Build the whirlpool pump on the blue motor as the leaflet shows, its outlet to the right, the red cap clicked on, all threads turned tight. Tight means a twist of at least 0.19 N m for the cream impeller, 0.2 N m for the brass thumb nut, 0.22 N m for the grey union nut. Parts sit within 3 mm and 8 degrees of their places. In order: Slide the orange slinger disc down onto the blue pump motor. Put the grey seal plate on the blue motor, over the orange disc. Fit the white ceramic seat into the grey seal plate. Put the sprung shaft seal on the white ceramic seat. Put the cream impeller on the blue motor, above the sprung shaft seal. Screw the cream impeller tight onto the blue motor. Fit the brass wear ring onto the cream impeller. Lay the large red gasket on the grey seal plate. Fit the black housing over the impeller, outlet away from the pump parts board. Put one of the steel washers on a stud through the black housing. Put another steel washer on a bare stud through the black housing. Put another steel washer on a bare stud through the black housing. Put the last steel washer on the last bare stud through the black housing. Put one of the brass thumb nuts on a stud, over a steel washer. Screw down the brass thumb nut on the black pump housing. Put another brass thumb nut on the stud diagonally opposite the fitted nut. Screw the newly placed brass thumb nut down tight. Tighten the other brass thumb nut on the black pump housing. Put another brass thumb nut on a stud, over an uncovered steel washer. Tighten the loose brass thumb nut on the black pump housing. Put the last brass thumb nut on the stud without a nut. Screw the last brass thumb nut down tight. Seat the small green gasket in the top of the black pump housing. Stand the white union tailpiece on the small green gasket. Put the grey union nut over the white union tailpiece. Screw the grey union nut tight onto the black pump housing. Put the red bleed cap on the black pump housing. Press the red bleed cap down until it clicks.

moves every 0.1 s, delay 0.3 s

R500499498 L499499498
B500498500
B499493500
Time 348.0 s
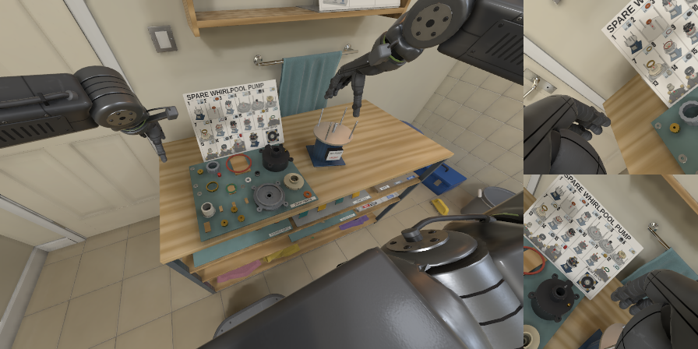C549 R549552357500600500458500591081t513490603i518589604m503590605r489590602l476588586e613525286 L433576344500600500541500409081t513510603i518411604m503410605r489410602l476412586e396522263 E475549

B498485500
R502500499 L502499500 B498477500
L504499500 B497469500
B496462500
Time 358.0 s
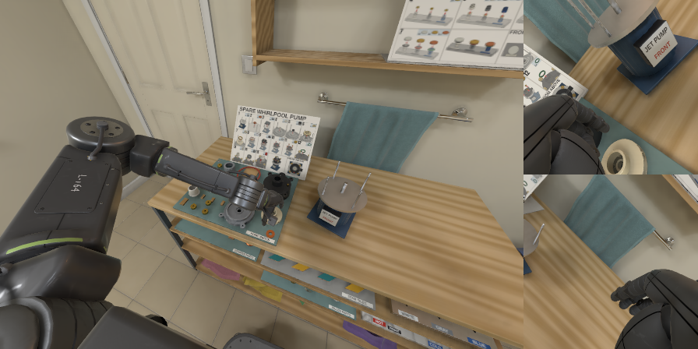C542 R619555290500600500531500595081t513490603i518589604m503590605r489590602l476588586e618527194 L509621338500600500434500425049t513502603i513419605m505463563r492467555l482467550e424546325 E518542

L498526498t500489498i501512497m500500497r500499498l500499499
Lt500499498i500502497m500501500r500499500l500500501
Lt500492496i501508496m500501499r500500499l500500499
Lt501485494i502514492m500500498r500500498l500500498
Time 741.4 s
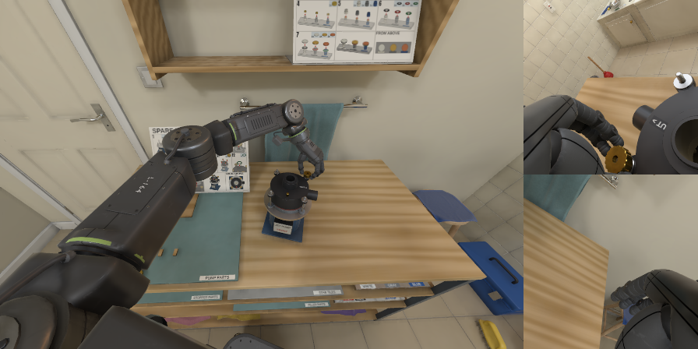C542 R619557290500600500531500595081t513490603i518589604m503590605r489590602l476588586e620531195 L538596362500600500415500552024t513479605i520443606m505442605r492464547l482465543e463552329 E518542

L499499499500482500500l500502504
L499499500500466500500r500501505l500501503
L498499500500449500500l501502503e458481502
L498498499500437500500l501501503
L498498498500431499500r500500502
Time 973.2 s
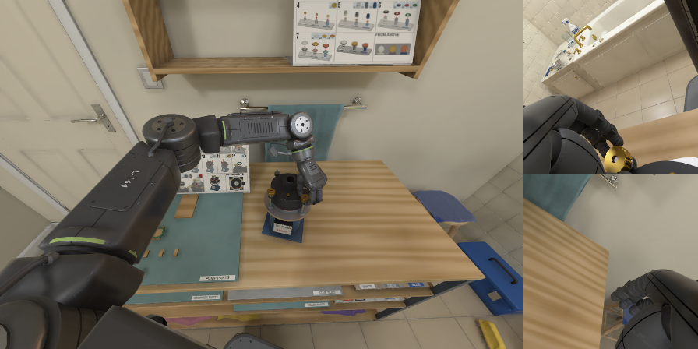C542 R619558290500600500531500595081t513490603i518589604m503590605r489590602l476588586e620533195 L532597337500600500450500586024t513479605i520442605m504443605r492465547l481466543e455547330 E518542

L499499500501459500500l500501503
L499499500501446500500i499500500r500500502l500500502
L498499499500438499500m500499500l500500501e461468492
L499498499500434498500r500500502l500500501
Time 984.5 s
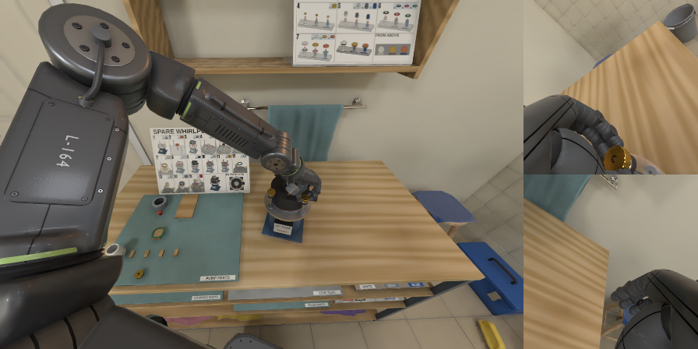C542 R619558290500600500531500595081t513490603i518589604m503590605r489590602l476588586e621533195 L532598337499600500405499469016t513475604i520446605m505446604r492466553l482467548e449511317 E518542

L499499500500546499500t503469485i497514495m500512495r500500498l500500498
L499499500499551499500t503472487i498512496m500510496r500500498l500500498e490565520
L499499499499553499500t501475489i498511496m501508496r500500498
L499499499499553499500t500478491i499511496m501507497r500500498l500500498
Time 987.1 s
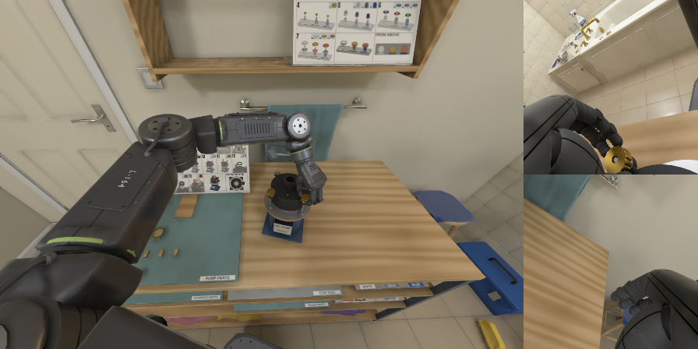C542 R619558290500600500531500595081t513490603i518589604m503590605r489590602l476588586e620533195 L532597337500600500441500581023t513478604i520443605m504443604r492464547l482465543e453547330 E518542

L499498499501436499500
L499498499500438498500e496435480
L500498498500442497500
L499497498500455497500
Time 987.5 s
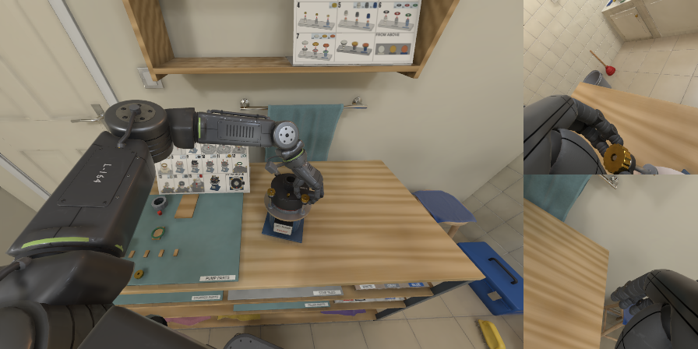C542 R619558290500600500531500595081t513490603i518589604m503590605r489590602l476588586e621533195 L532598337498600501406498535022t513478603i520444605m504444604r492464547l482465543e443540328 E518542

L498497498500471498500t501499501
hold
Lt502497500
hold
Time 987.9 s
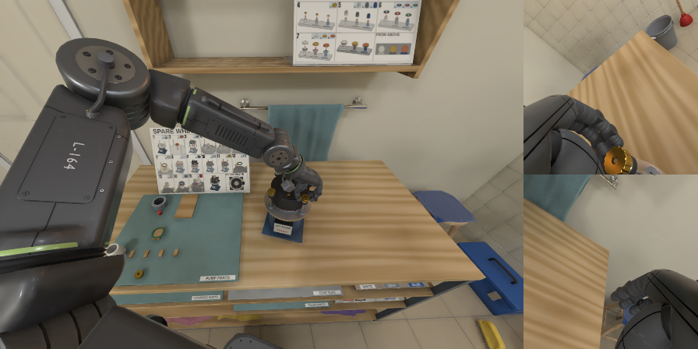C542 R619558290500600500531500595081t513490603i518589604m503590605r489590602l476588586e621533195 L532597337499600500403499478023t512480603i520444605m504444604r492464547l482465543e445519321 E518542

L498500500t501497499
hold
Lt500498500i500499501m501499501r500501502l500501502
Lt499501501i500501501m501501501r500502508l500502507
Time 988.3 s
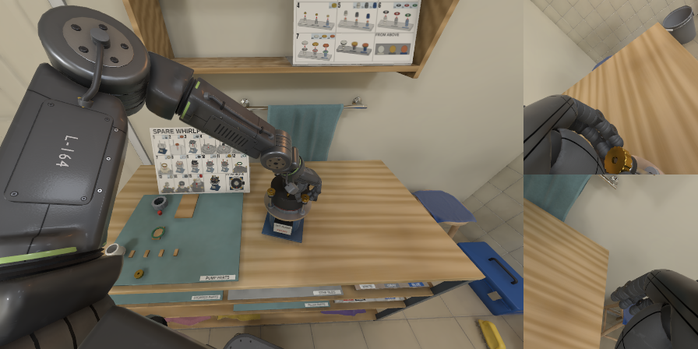C542 R619558290500600500531500595081t513490603i518589604m503590605r489590602l476588586e621533195 L532597337500600500405500470022t514479604i520444605m504444604r492464547l482465543e449512318 E518542

Lt500489498i499504499m501504499r500502507
Lt501478493i498510497m500510496r500500503l501500502
Lt503467485i498515494m499514493r500500498l501499498
Lt502472487i498512495m499511494
Lt502470486i498514495m499513494r500500498l500500498
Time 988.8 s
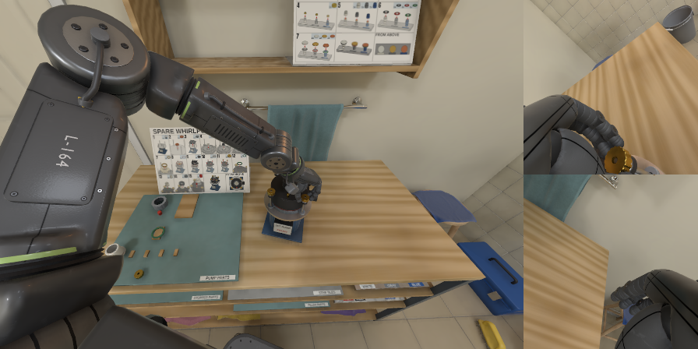C542 R619558290500600500531500595081t513490603i518589604m503590605r489590602l476588586e621533195 L532597337500600500405500470021t514478604i520445605m505445605r492466553l482467548e449512318 E518542

L500499500500507500500t503468484i497516494m500515493r500500498l500500498
L500499500500519500500m500514493r500500498
L499499501500532500500i498515494m500513494r500500498l500500498
L499499501499542499500t501470486i499513495m500511495r500499498
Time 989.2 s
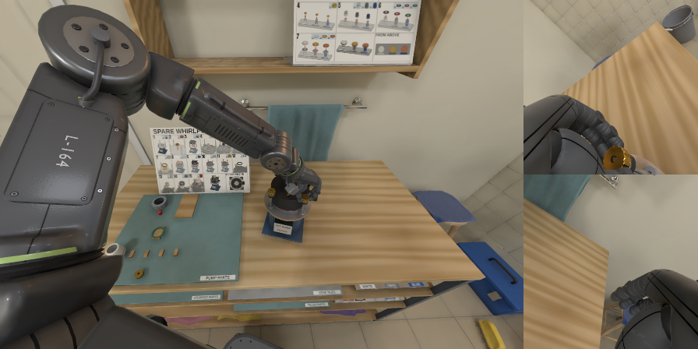C542 R619558290500600500531500595081t513490603i518589604m503590605r489590602l476588586e621533195 L532597337500600500405500470016t514475604i520447604m504447604r492466551l482466546e449512318 E518542

L498499501499548499500t500473488i500512496m500510496l500499499e485566522
L499499500499551499500t499475489i499511496m500509496l500499499
L499499500499552499500t498476490i499510496m500508496r500499499
L499499499499553498500t497478491m500508496
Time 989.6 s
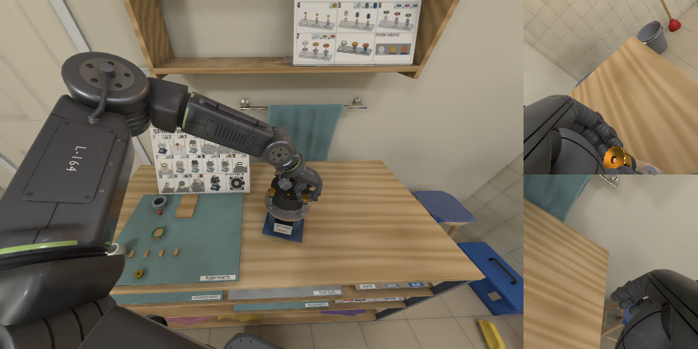C542 R619558290500600500531500595081t513490603i518589604m503590605r489590602l476588586e621533195 L532597337498600501400498495016t516475604i519447605m504448604r492466549l482466544e442525324 E518542

L499499499499553498500t497479492i499510497m500507497e532529507
L499499499499553499500t497479491m500508496r499499499
L499499499499543499500t497476490i498513496m500510496
L500499499499528499500t497475489i498514495m500511495
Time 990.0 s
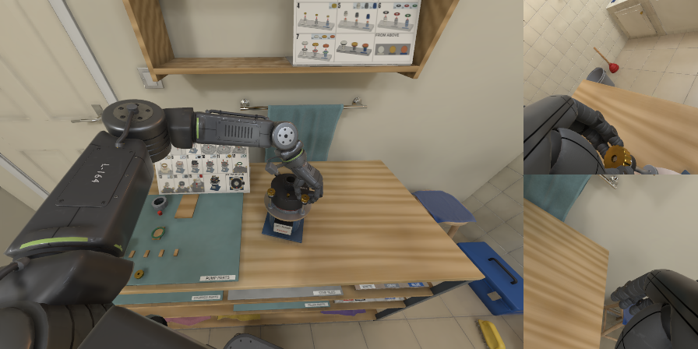C542 R619558290500600500531500595081t513490603i518589604m503590605r489590602l476588586e621533195 L532597337499600501411498546016t516475604i520446605m505447604r492465548l482465543e443541329 E518542

Lt498471487i498518494m500515494
hold
Lt497471487i498517494
L499499499500500500500t497472487i497515494m498513494
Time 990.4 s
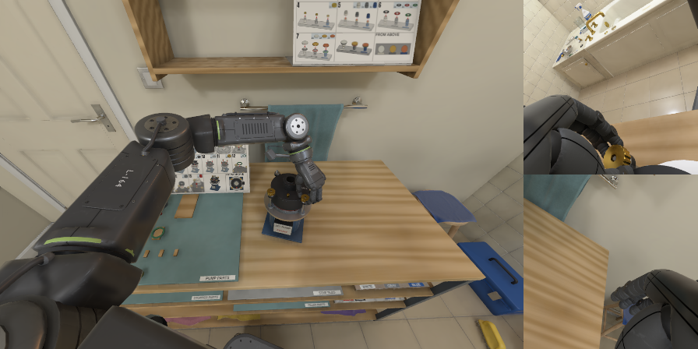C542 R619558290500600500531500595081t513490603i518589604m503590605r489590602l476588586e620533195 L531597337500600500442500582016t516474603i519445605m505446604r491464547l482465543e452547330 E518542

hold
hold
hold
hold
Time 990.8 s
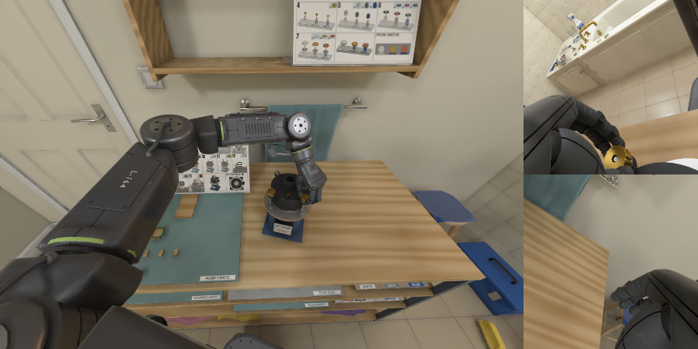C542 R619558290500600500531500595081t513490603i518589604m503590605r489590602l476588586e621533195 L532597337500600500446500584016t516475604i521447605m506447604r491464547l482465543e454547330 E518542

Lt498477491i499512496m500511496
Lt499491498i499505499m500504499
Lt500501500i500499500m500499500
Lt500501500
L499500500t499501500i500498500m500498500
Lt499501500i500498500m500498500
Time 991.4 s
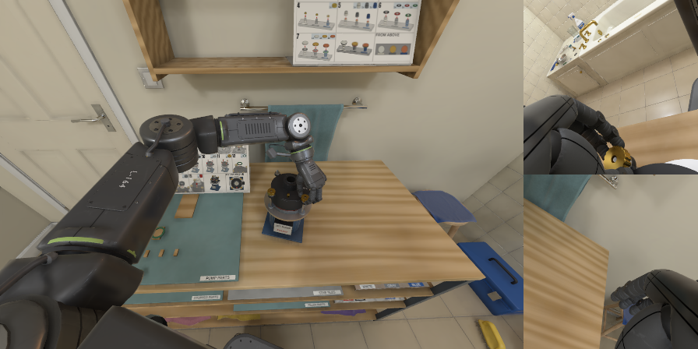C542 R619558290500600500531500595081t513490603i518589604m503590605r489590602l476588586e621533195 L532597337500600500445500584017t515476604i520446605m504447605r491464547l482465543e454547330 E518542

Lm500498500
Lt499501500
L498499499500498500500
L498499499500488500500
L498499499500474500500
L498499500500461500500t499501500m501499500r500502502l500500501e469489498
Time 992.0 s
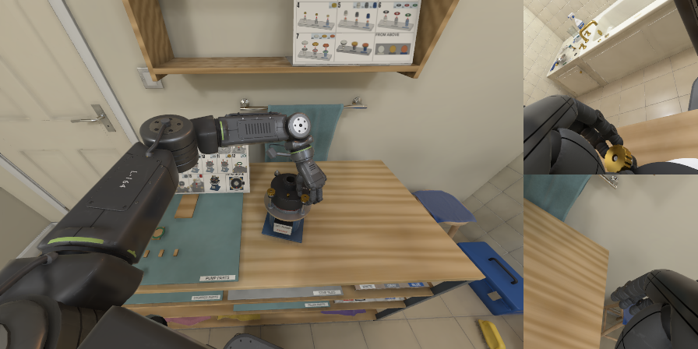C542 R619558290500600500531500595081t513490603i518589604m503590605r489590602l476588586e620533195 L532597337500600500446500584023t515479604i520443605m504444605r491464547l482465543e454547330 E518542

L498499500500453500500i500499500r500501503l500502505
L498498500500450499500r500502506
L498498499500448499500t499500500e473466491
L498498499500448499500
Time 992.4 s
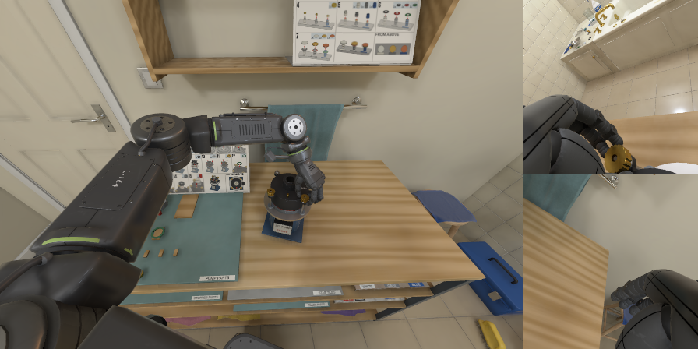C542 R619558290500600500531500595081t513490603i518589604m503590605r489590602l476588586e620533195 L531597337500600500430500571023t514479604i520443605m504444605r491464547l482465543e448546330 E518542

L498498498500450499500l501500501
L498498498500462498500r500500502l501500501
hold
Lm500499500
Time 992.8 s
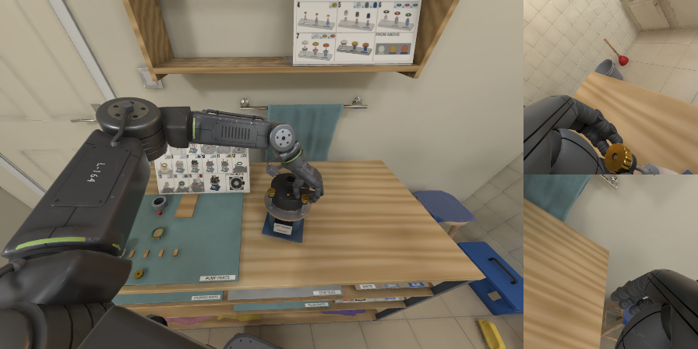C542 R619558290500600500531500595081t513490603i518589604m503590605r489590602l476588586e621533195 L532597338499600501403499524025t513480604i520442605m505443605r491466553l481467548e440537327 E518542

Ll500500501
hold
hold
Lt499498500i500502500m500501500r500500501
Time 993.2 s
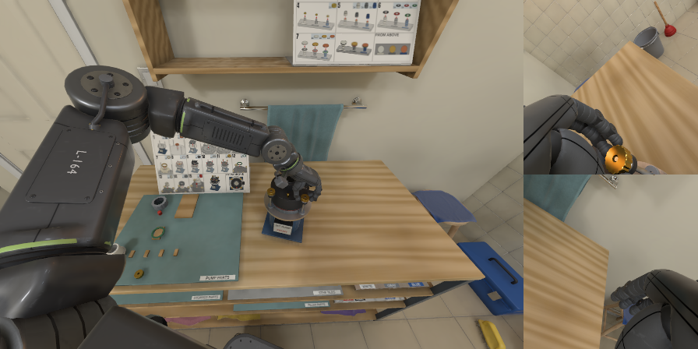C542 R619558290500600500531500595081t513490603i518589604m503590605r489590602l476588586e620533195 L531597337500600500400500492025t513480604i520442605m505443605r491466555l482467549e440526324 E518542

Lt499495500i500505500m500504500
L498499498
Lt500496500i499500500m501504501
Lt501500500i500502500m501499501
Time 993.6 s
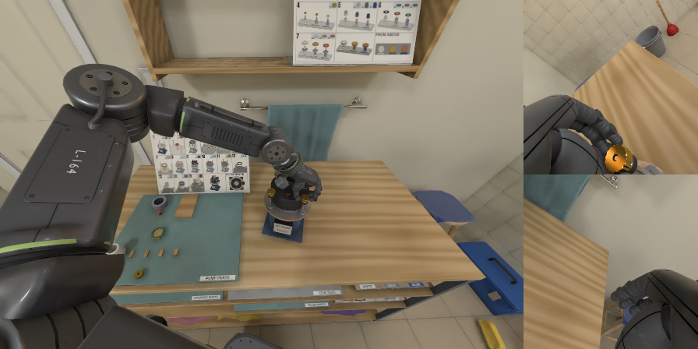C542 R619558290500600500531500595081t513490603i518589604m503590605r489590602l476588586e621533195 L531597337500600500400500492024t513479604i520443605m505442605r491466555l482467550e440526324 E518542

L498500498500507500500t502487496i499509498m500506498r500500499
L499500499500516500500t503476490i498516495m499512494r500500497l501500498
L498500499500519500500t503473489i498516494m499514493
L498500499500519500500m500514494
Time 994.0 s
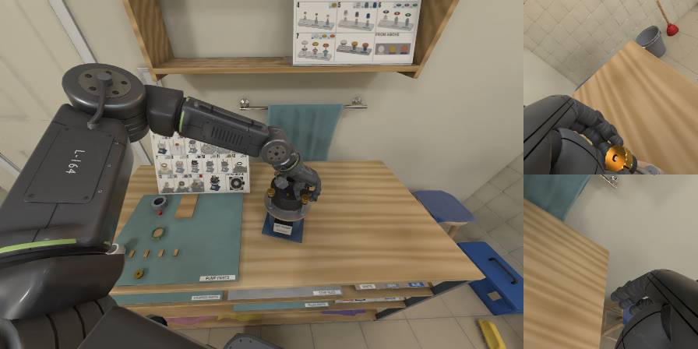C542 R619558290500600500531500595081t513490603i518589604m503590605r489590602l476588586e620533195 L531597337500600500400500492021t512477605i520443606m506444606r491466556l482467550e439526324 E518542

L499499499500516500500t501474489i498515495r500500498l501500498
L499499498500514500500t501472487i497517494m500514494r500500498e502514504
L499499498500513500500t501468485i496518494m499516493r500500498l500500498
L498499498500513500500t501465482i496520492m499517492r500500498l500500498
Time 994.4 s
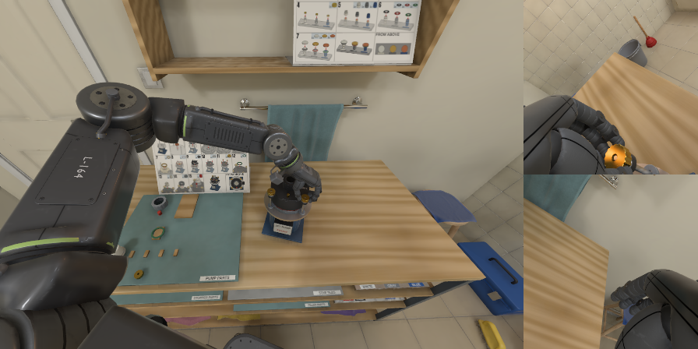C542 R619558290500600500531500595081t513490603i518589604m503590605r489590602l476588586e620533195 L531597337500600500400500510016t515474604i521446605m505446605r491466553l482467548e438532326 E518542

L498499498500513500500t500465481r500500498
L498500499500513499500t499466482m500516492r500500498l500499498
L499500499500513499500t498468483i497519492m500515492r500499498
L499499498500513500500t497469485i497519493m499515493
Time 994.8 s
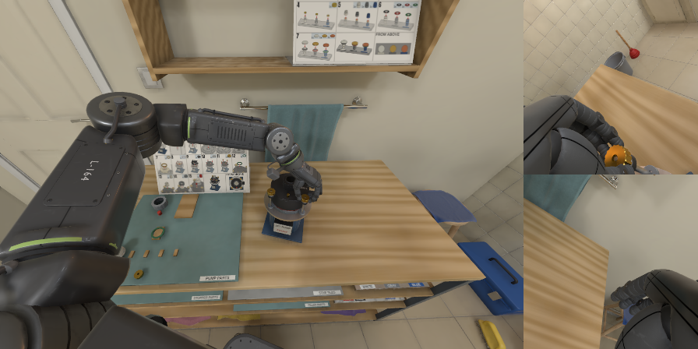C542 R619558290500600500531500595081t513490603i518589604m503590605r489590602l476588586e620533195 L531597337500600501403500524015t516474604i520446606m505447605r492466551l482467545e439536327 E518542

L499499498500511500500t496471486i498518493m499514493l500499499
L499499498500509500500t496472487m499513494r500499499
L499500499500507500500t495472487i499517494
L499500499500505500500t495473487i498516494m501512494r500499499l500499499
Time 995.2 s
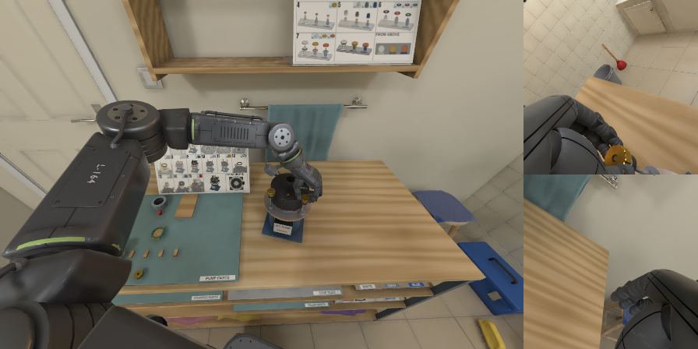C542 R619558290500600500531500595081t513490603i518589604m503590605r489590602l476588586e620533195 L531597337500600500407500536015t517474604i518445606m504447605r492466549l482466544e440540328 E518542

L499499499500505500500t494474488i497515494r500499499
L499499499500505500500i497514495
L498499499500505500500
L498499499500505500500t494471487i498515494e503499500
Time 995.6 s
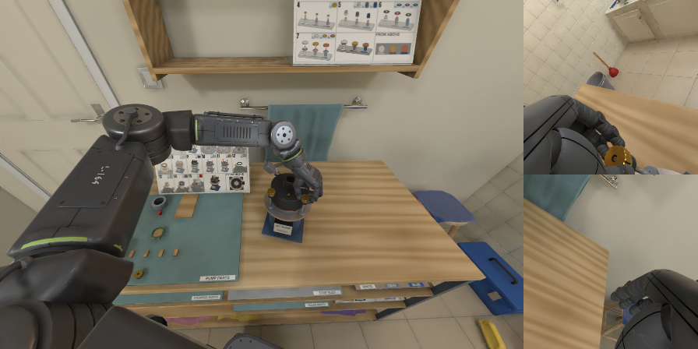C542 R619558290500600500531500595081t513490603i518589604m503590605r489590602l476588586e621533195 L531597337500600500410500543015t516474604i521446606m505447605r492465548l482465543e441542328 E518542

L498499499500505500500
L499499499500504500500t494470486i498516494m499513494
L499499499500504500500
L499499499500505500500
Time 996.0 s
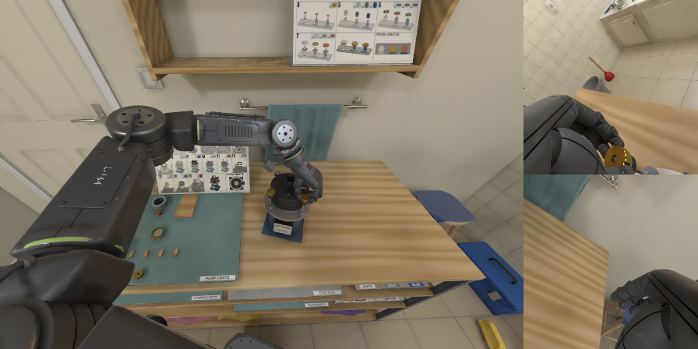C542 R619558290500600500531500595081t513490603i518589604m503590605r489590602l476588586e620533195 L531597337500600500412500547016t516474604i520446605m505447605r492464547l481465543e442542329 E518542

L499500499500505500500t495470485m501514493
L499500499500505500500
L499499499500505500500
L499499499500505500500
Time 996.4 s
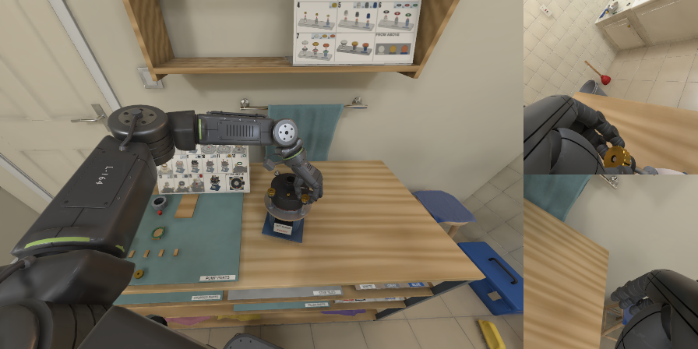C542 R619557290500600500531500595081t513490603i518589604m503590605r489590602l476588586e621533195 L531597337500600500414500551015t515474604i521446605m504447605r492464547l481465543e443542329 E518542

L499499499500505500500
L499499499500505499500
L499499499500507499500t494470485
L499499499500509500500
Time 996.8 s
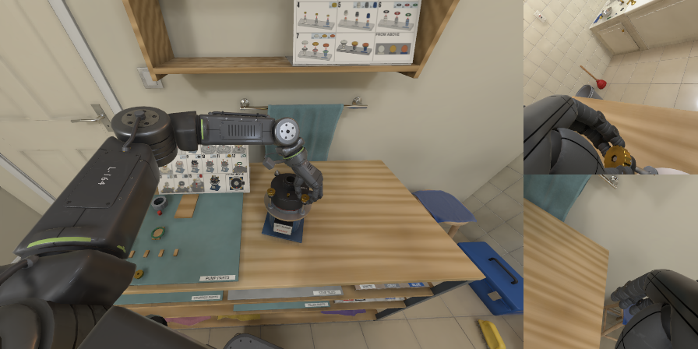C542 R619558290500600500531500595081t513490603i518589604m503590605r489590602l476588586e620533195 L531597337500600500416500555016t515474604i521446605m506446605r492464547l481465543e444543329 E518542

L499499499500510500500
L499499499501508500500
L499499499501507500500
L499499499500506500500
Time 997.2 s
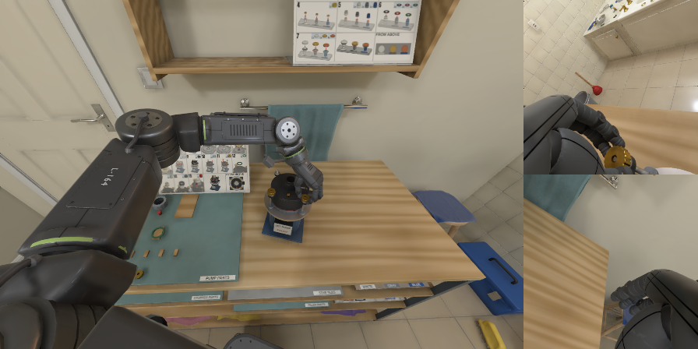C542 R619558290500600500531500595081t513490603i518589604m503590605r489590602l476588586e621533195 L531597337500600500420500560016t514474604i521446605m506446605r492464547l481465543e445544329 E518542

L499499499500505500500
L499499499500505500500
L499499499500505500500
L499499499500505500500
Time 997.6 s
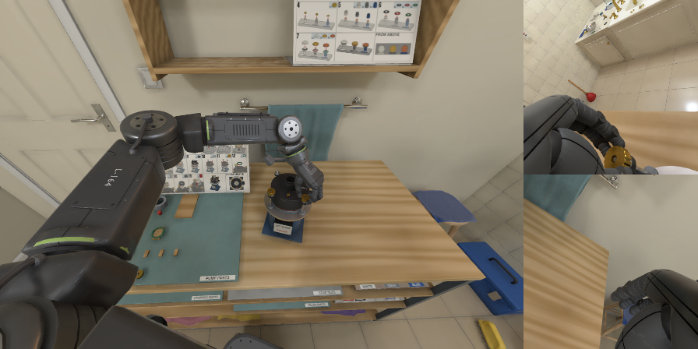C542 R619558290500600500531500595081t513490603i518589604m503590605r489590602l476588586e621533195 L531597337500600500424500566016t514475604i521447605m506446605r492464547l481465543e446545329 E518542

L499499499500505500500
L499499499500505500500
L499499499500505500500t493469485i497515495
L499499499500505500500
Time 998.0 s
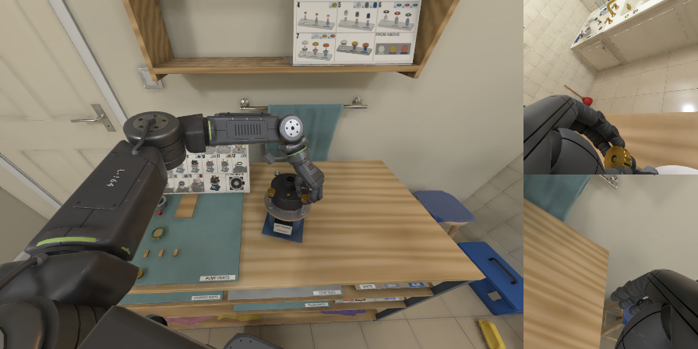C542 R619558290500600500531500595081t513490603i518589604m503590605r489590602l476588586e621533195 L531597337500600500427500569016t514475604i521447605m506446605r492464547l481465543e447546329 E518542

L499499499500508500500
L499499499500510500500
L499499499500500500500t493470485
hold
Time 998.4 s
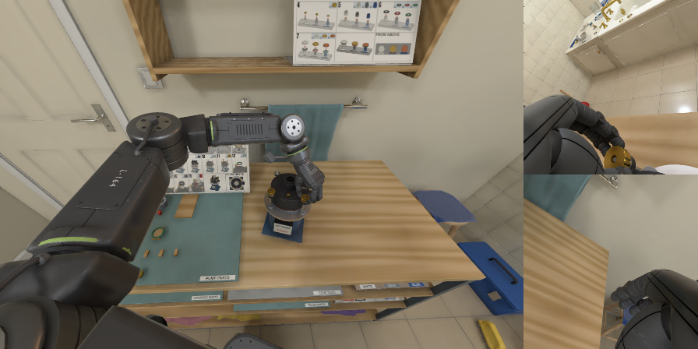C542 R619558290500600500531500595081t513490603i518589604m503590605r489590602l476588586e621533195 L531597337500600500431500572016t514475604i520446606m506446605r492464547l481465543e448546330 E518542

hold
hold
hold
Lt494471486i498514495
